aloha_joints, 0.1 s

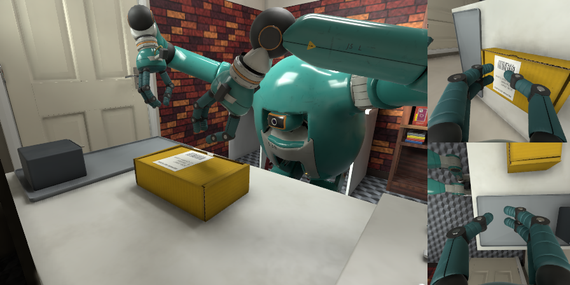R joints 139 88 -82 103 123 -92 48, 486 -226 166, -1 25 -97, 100 2 0, 18, tips 0 -18 145, 12 17 147, -12 17 147. L joints 117 65 -61 100 115 -66 -27, 534 14 124, 2 -64 -77, -3 77 -64, 17, tips 0 17 145, 12 -16 147, -12 -16 146. Torso joints 299. Base. Camera 882 371 252, -69 -66 -30, -69 72 -2
[2.036, 1.130, -1.072, 1.745, 2.007, -1.156, -0.464, 0.13, 0.000, 0.017, 0.145, 0.012, -0.016, 0.147, -0.012, -0.016, 0.146, 2.432, 1.530, -1.423, 1.802, 2.146, -1.598, 0.839, 0.14, 0.000, -0.018, 0.145, 0.012, 0.017, 0.147, -0.012, 0.017, 0.147, 0.299, 0.000, 0.000, 0.000]

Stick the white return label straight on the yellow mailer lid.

[2.001, 1.236, -1.026, 1.732, 2.086, -1.224, -0.568, 0.13, 0.000, 0.016, 0.145, 0.012, -0.016, 0.146, -0.012, -0.016, 0.147, 2.425, 1.530, -1.426, 1.805, 2.143, -1.592, 0.838, 0.14, 0.000, -0.018, 0.145, 0.012, 0.016, 0.147, -0.012, 0.017, 0.147, 0.301, 0.000, 0.000, 0.000]
